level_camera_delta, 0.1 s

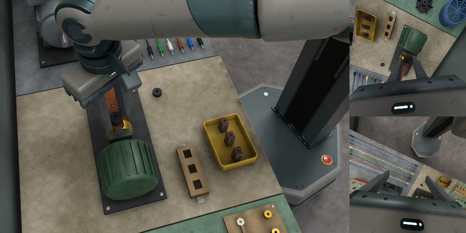R 59 364 835, 0 100 0, 52 0 -85, 128. L -108 570 358, 0 100 0, -68 0 -73, 35. Camera 763, 1 85 53, 100 -2 0

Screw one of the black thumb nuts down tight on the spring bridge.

R500500500500500500500 L500500500500499500465
